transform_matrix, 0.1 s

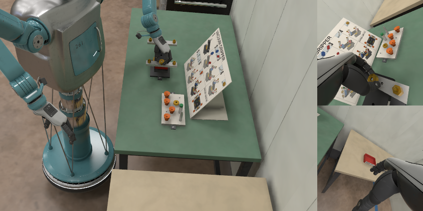R 339 -455 1153, 0 0 -100, 100 0 0, 96, tips 15 -12 123, 21 106 124, 4 106 125. L 373 303 978, 0 0 -100, -99 15 0, 20, tips 20 -31 124, 22 -66 125, 3 -65 125. Base. Camera 973 -1061 2198, -27 63 -72, 88 47 8
right matrix: 0.000 1.000 0.001 0.339 1.000 0.000 0.001 -0.455 0.001 0.001 -1.000 1.153; gripper: 0.096; thumb: 0.015 -0.012 0.123; index: 0.021 0.106 0.124; middle: 0.004 0.106 0.125
left matrix: -0.147 -0.989 0.000 0.373 -0.989 0.147 0.005 0.303 -0.005 0.001 -1.000 0.978; gripper: 0.020; thumb: 0.020 -0.031 0.124; index: 0.022 -0.066 0.125; middle: 0.003 -0.065 0.125
base: 0.000 0.000 0.000

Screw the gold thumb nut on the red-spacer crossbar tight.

right matrix: 0.000 1.000 0.001 0.338 1.000 0.000 0.001 -0.455 0.001 0.001 -1.000 1.153
left matrix: -0.373 -0.928 0.000 0.373 -0.928 0.373 0.000 0.303 0.000 0.000 -1.000 0.978; gripper: 0.004; thumb: 0.011 -0.056 0.114; index: 0.020 -0.049 0.119; middle: 0.004 -0.058 0.122
